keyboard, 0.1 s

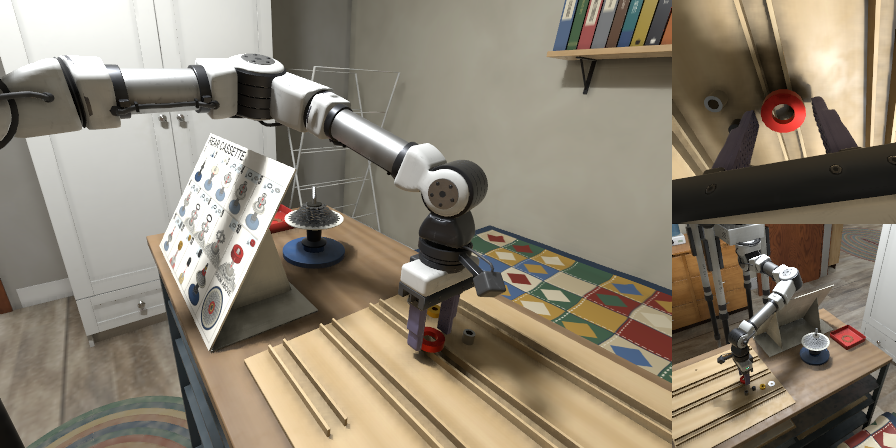R 153 337 409, 0 100 -1, -82 0 -57, 56. Base. Camera 377, 1 38 93, 100 -3 0

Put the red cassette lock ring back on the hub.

-
